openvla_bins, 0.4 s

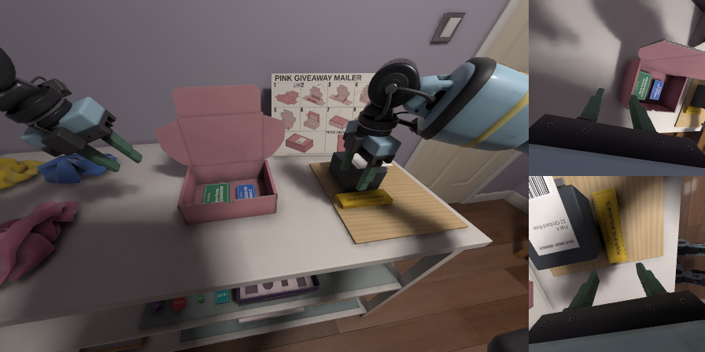R 222 -2 441, -1 76 64, 17 64 -75, 66. L -300 -32 377, 26 51 82, 93 -35 -7, 45. Base. Head -9 40. Camera 393, 0 -76 -64

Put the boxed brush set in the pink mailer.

130 130 128 128 129 130 153 128 128 128 128 128 128 104 128 128 128 128 128
